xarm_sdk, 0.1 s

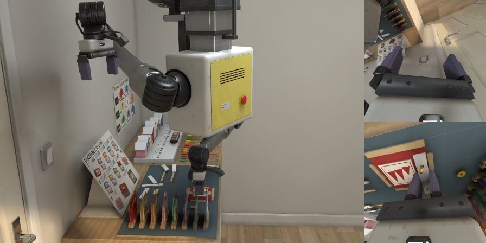R 180 -150 55, 0 0 -100, -55 84 0, 19. L 140 391 671, -3 -1 -100, -1 100 -1, 94. Base. Camera -829 1178 855, 61 -74 -27, -78 -63 -3
right.set_servo_cartesian([180.1, -150.1, 55.4, -179.9, 0.2, -147.0])
right.set_gripper_position(172)
left.set_servo_cartesian([139.7, 390.6, 671.0, -179.2, -1.7, -179.6])
left.set_gripper_position(850)
base.move(0.0, 0.0, 0.0)

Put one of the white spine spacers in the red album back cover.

right.set_servo_cartesian([180.0, -150.1, 29.3, -179.9, 0.3, -146.9])
right.set_gripper_position(1)
left.set_servo_cartesian([139.6, 390.7, 671.1, -179.2, -1.7, -179.6])
